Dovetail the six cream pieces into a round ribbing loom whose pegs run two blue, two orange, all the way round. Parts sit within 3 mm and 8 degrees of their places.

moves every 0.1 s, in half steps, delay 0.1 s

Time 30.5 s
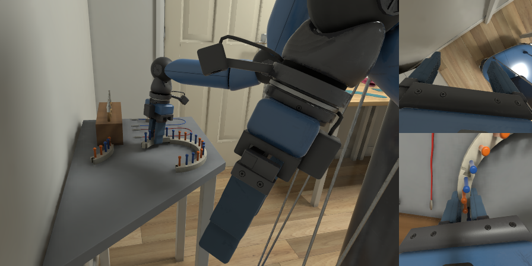C522 R470597461491599492566500425022e549526437 L511549306467594493542521588094e600526330

hold
hold
R500500500
R500496500
R500470500
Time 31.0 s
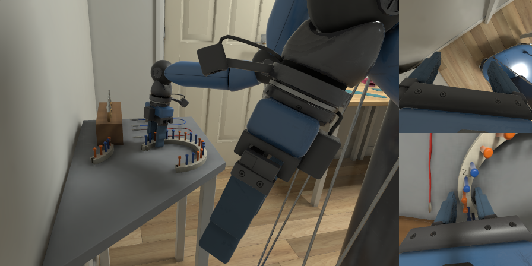C522 R469599461491599492566500425038e548526437 L511549306467594493542521588094e600526330

R499440504502502500500
R497424530505508505500
R493422562510514510500
R489442598514522513500
R485470623514526515500
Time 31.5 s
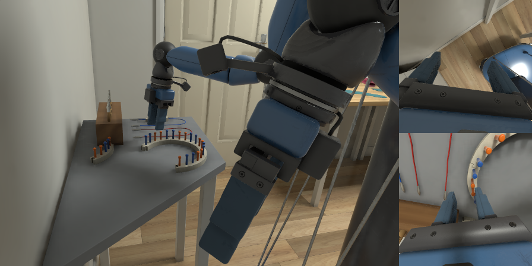C522 R468582470485599499560508420038e549526439 L511549306467594493542521588094e600526330

R484490631507528509500
R486504629500528502500
R489514624491528494500
R491520614485526491500
R495518590486520489500
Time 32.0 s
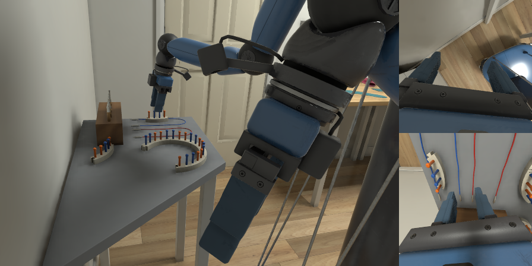C522 R464581505483599502537509407038e534519456 L511549306467594493542521588094e600526330

R498514560487512492500
R499506530495506495500
hold
R500498498500500500500
hold
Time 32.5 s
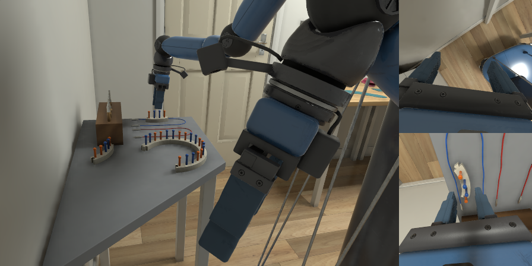C522 R463584517488599497529500404038e528513465 L511549307467594493542521588094e600526330

hold
hold
hold
hold
R500532500
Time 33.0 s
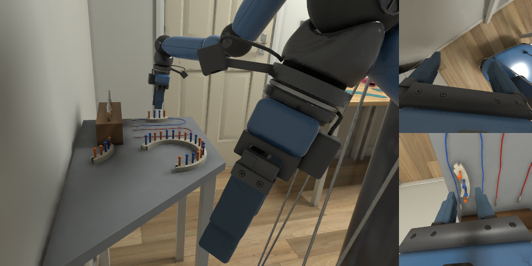C522 R463584517488599496530500404038e528513465 L511549307467594493542521588094e600526330

R500562500
R500564500
R500550502
R500528502
R500506500
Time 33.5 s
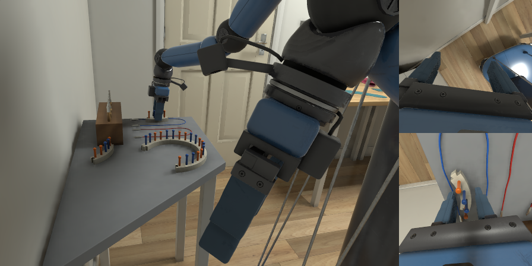C522 R463598517489599496530499404038e524510468 L510549307467594493542521588094e600526330

hold
R502500498500500500462
hold
hold
hold
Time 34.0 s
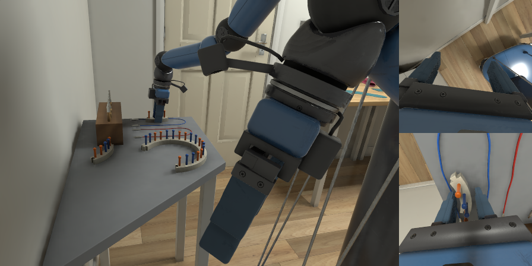C522 R463598517488599496530500404034e525510468 L511549306467594493542521588094e600526330

hold
R500498500
hold
hold
hold
R500470500
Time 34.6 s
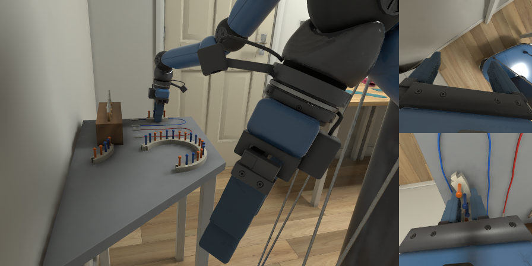C522 R463598517488599496530500404022e525510468 L511549306467594493542521588094e600526330

R501442496502502500500
R502430474504506503500
R504430450503510507500
R508450420506518513500
R508476392507524517500
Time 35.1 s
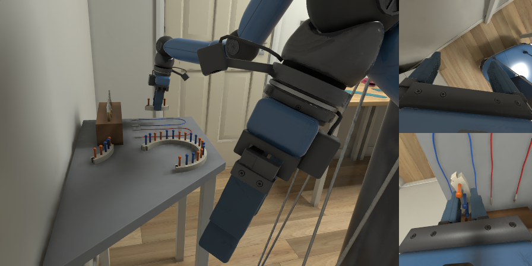C522 R464582507483598501521505402022e536520455 L511549307467594493542521588094e600526330

R511492376507528519500
R511494376505528519500
R511496374504526515500
R513498374500526510500
R515502377495526505500
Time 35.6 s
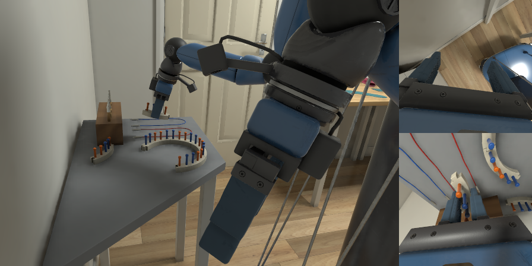C522 R468580473470595512494511401022e559527434 L511549306467594493542521588094e600526330

R515504375492526501500
R518504373489526494500
R520506373486526487500
R520508373485526483500
R518508373485526481500
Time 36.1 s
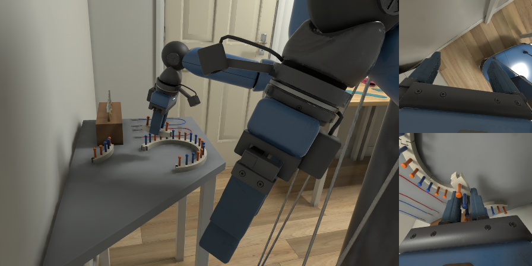C522 R473581438480597510470503405022e565528431 L511549306467594493542521588094e600526330

R519526398486516485500
R520548432491500490500
R518554465495490495500
R515544484496486497500
R509526495498488500500
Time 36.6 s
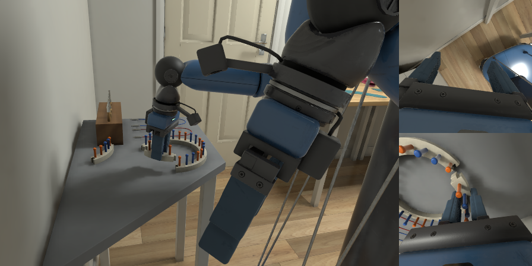C522 R478592422489599504470500405022e564528431 L511549306467594493542521588094e600526330

R502510500
hold
hold
R500498500
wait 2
R500502498500498500500
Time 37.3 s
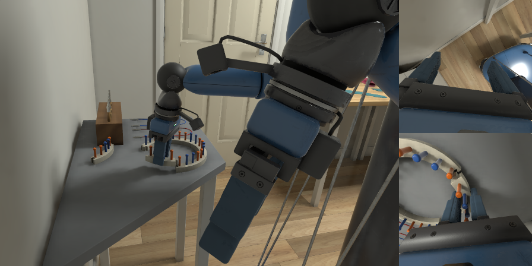C522 R479593422488599503472500404022e564528431 L511549306467594493542521588094e600526330

R500504498500496500500
R500504498
hold
R502502500
R502504500
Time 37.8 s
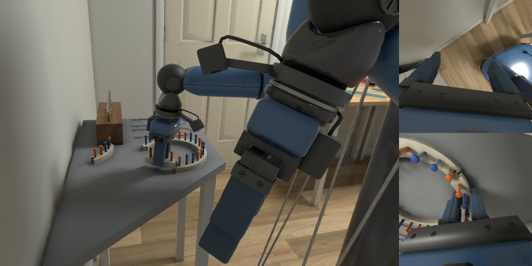C522 R479594421488599503473500404022e564528431 L511549306467594493542521588094e600526330

hold
hold
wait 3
R500506500
R500514500
R500516500
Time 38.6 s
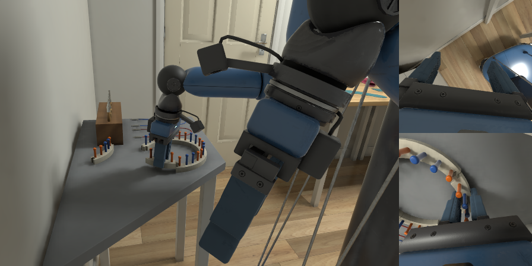C522 R479596421488599503473500404022e564528431 L511549306467594493542521588094e600526330

R500512500500500500516
R500506500
R500502500
hold
R502494500
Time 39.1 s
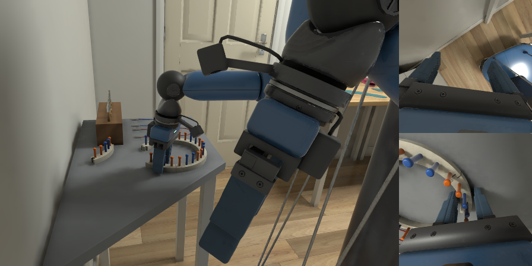C522 R479598421488599503473500404038e564528431 L511549306467594493542521588094e600526330

R500470500
R496444501500498500500
R481430507503480505500
R459430515506458511500
R437456522509438516500
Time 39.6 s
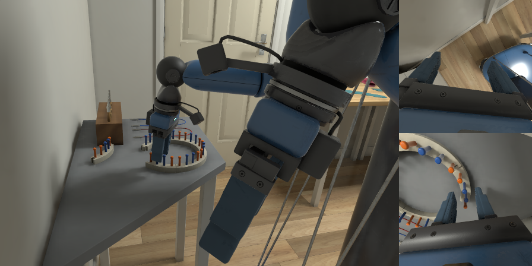C522 R476585422485599503484501401038e563528431 L511549306467594493542521588094e600526330

R422484527511422518500
R416500528514414513500
R418504529515414505500
R422506529513414496500
R426508528510414488500
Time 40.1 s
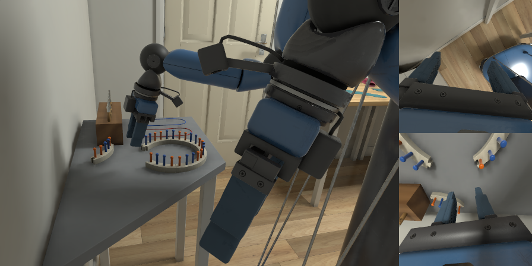C522 R454582430475597497555512418038e546526432 L511549306467594493542521588094e600526330

R431508527505416483500
R437508524501422480500
R452506520499438484500
R469504513498456489500
R487502506499478496500
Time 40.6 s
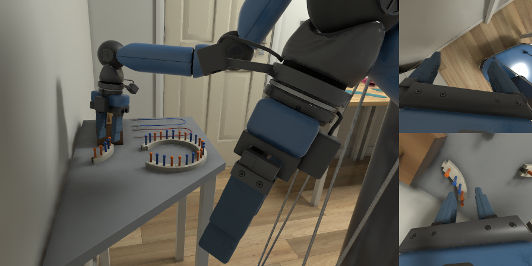C522 R438585436495599488596501473038e518515436 L510549307467594493542521588094e600526330

hold
R502498500500500500500
hold
hold
hold
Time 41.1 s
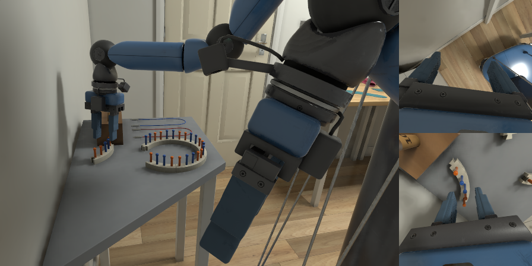C522 R437585436497599488598500479038e517514436 L511549306467594493542521588094e600526330

hold
R500532500
R500562500
R500564500502500500500
R498550502
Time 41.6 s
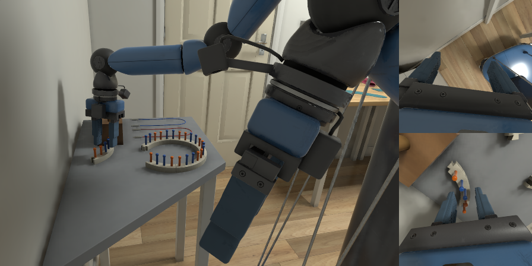C522 R437594436498599488598500479038e514512436 L511549306467594493542521588094e600526330

R498528500
R500508500
hold
R502498500500500500462
hold
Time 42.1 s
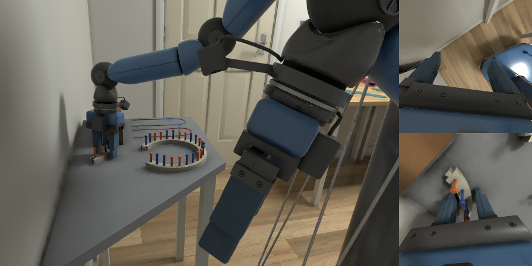C522 R436599436497599489598500479038e512511436 L511549306467594493542521588094e600526330

hold
hold
R500500500
hold
hold
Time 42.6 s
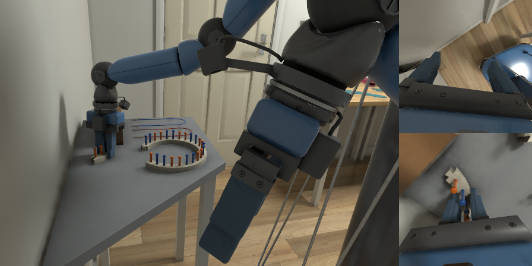C522 R436599436497599489598500479022e512511436 L511549306467594493542521588094e600526330

hold
R500472500
R500442500500504502500
R506426501501518504500
R512426500501538506500
R518450499500560512500
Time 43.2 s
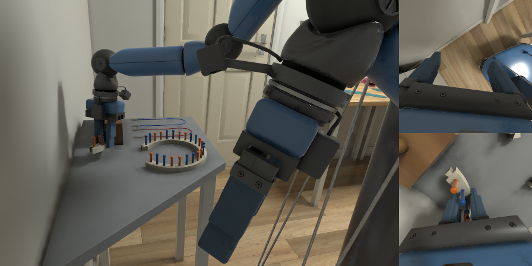C522 R437586437494599490595503469022e521517435 L510549307467594493542521588094e600526330

R522480502497576516500
R522494502495584519500
R522496500491584519500
R524496500487584516500
R526496502484584513500
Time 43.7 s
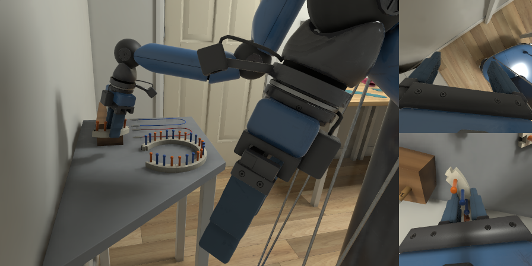C522 R443581437473596497548510413022e540524433 L511549307467594493542521588094e600526330

R528498503482584509500
R530500501481584505500
R530500501480584499500
R532502501479584494500
R535504500482584489500
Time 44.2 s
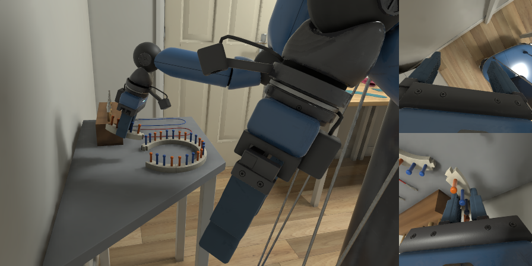C522 R451581437469595505470495405022e549526432 L511549306467594493542521588094e600526330

R536506500485584483500
R535506500489584482500
R535506500491582480500
R530512501495572483500
R524522502498558487500
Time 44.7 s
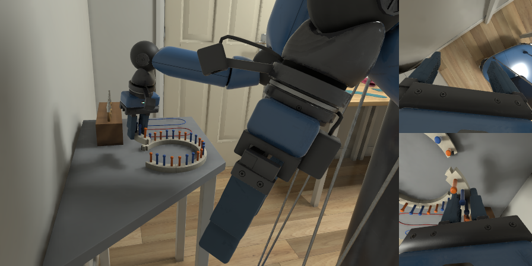C522 R461583438491599510411496455022e546526431 L511549306467594493542521588094e600526330

R514532500501532494500
R504538499502510498500
R500536498504500501500
R500528498508496503500
R500516498
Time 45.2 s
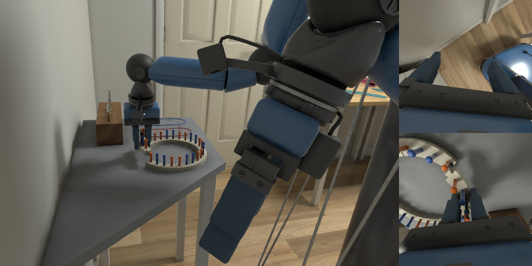C522 R463592438497599513404500474022e545526431 L511549307467594493542521588094e600526330

hold
hold
hold
hold
R500502500
R498502500500498500500
